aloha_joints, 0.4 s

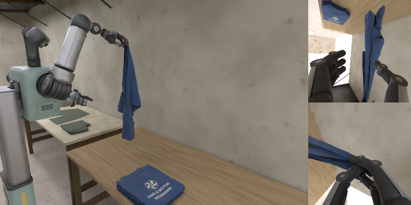R joints 155 1 -114 76 -79 1 160, 650 -41 877, 89 -23 -39, 42 9 90, 0, tips 0 10 139, 23 -14 139, 0 20 152, -23 -14 139. L joints 105 97 -129 140 -8 10 -23, 427 161 448, 49 -82 -29, 86 51 -1, 69, tips 0 44 145, 23 -42 147, 0 -43 147, -23 -43 146. Torso joints 927. Base. Camera -274 -1211 804, 71 67 -24, 69 -73 1
[1.834, 1.692, -2.251, 2.452, -0.136, 0.178, -0.408, 0.55, 0.000, 0.044, 0.145, 0.023, -0.042, 0.147, 0.000, -0.043, 0.147, -0.023, -0.043, 0.146, 2.698, 0.013, -1.984, 1.324, -1.386, 0.013, 2.800, 0.00, 0.000, 0.010, 0.139, 0.023, -0.014, 0.139, 0.000, 0.020, 0.152, -0.023, -0.014, 0.139, 0.927, 0.000, 0.000, 0.000]

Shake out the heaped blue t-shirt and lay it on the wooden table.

[1.834, 1.691, -2.250, 2.453, -0.137, 0.177, -0.407, 0.55, 0.000, 0.044, 0.145, 0.023, -0.042, 0.147, 0.000, -0.043, 0.147, -0.023, -0.042, 0.146, 2.718, -0.165, -2.133, 1.194, -1.427, 0.077, 2.821, 0.00, 0.000, 0.026, 0.127, 0.023, -0.014, 0.139, 0.000, -0.017, 0.136, -0.023, -0.014, 0.139, 0.927, 0.000, 0.000, 0.000]
